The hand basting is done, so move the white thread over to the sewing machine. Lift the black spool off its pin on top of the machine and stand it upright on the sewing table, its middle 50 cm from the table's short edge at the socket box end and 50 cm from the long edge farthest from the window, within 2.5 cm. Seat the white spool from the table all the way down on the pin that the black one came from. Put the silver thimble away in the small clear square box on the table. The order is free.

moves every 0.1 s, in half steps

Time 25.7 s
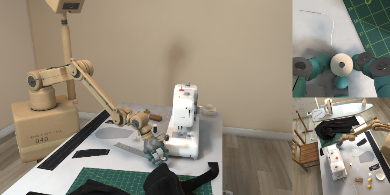C519 R518678525546584471419527448028t500476619i522513620m479512620e416579587

Rt500505500i493496502m505497500
Rt500502500i494497501m506496501
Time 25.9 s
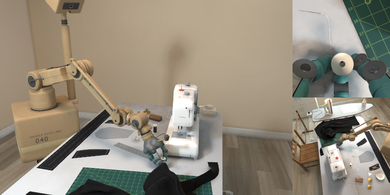C519 R518677525546584471419527448022t500479620i520511623m482510622e416579587

Rt500501498i493496495m505497496
Rt500504497i490494493m507496495
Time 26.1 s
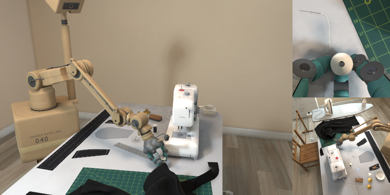C519 R518677525546584471419527448019t500478620i518510623m485509621e416579587

Rt500507496i489493491m509495492
hold
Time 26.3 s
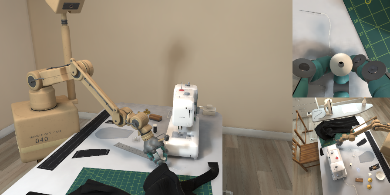C519 R518678525546584471419527448015t500479619i518510622m490506617e416579587

hold
R500490500t500505497i490494493m501499499
